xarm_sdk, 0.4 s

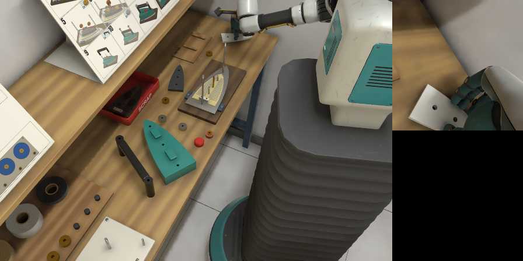R 263 -651 28, 0 0 -100, 17 -98 0, 29, tips 14 24 124, 20 68 125, 4 69 126, -12 63 122, -27 65 109. Base. Camera 279 650 1035, 7 -61 -79, -99 -12 1
arm.set_servo_cartesian([263.2, -650.5, 28.2, -179.8, 0.1, 10.1])
arm.set_gripper_position(257)
arm.move_thumb(14.3, 24.3, 124.0)
arm.move_index(20.5, 67.9, 125.5)
arm.move_middle(4.3, 68.8, 126.0)
arm.move_ring(-12.3, 63.2, 121.9)
arm.move_little(-27.1, 65.1, 109.3)
base.move(0.0, 0.0, 0.0)

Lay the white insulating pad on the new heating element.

arm.set_servo_cartesian([263.3, -650.7, 44.4, -179.8, 0.1, 10.1])
arm.set_gripper_position(127)
arm.move_thumb(17.2, 44.7, 118.1)
arm.move_index(20.2, 57.3, 122.3)
arm.move_middle(4.7, 61.2, 123.5)
arm.move_ring(-12.3, 63.1, 122.0)
arm.move_little(-27.0, 65.0, 109.2)
base.move(0.1, 0.2, 0.0)
